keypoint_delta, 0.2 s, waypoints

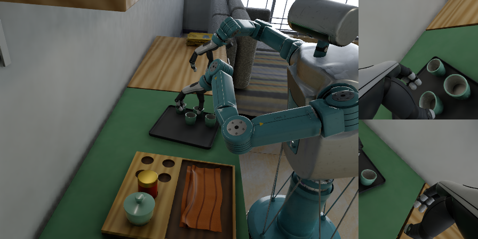R 133 508 1280, 0 100 0, -100 0 10, 39, tips 15 20 125, 21 74 125, 4 74 125. L 81 588 1040, 0 100 0, 92 0 -38, 58, tips 15 -11 124, 21 -84 126, 4 -84 125. Base. Camera 659, 3 52 85, 100 -6 0

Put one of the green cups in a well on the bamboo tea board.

R500500500495500500504500499t500500500i500499500m500500500 L501520497501500499501500499t500500500i499500500m500500500 B500500500
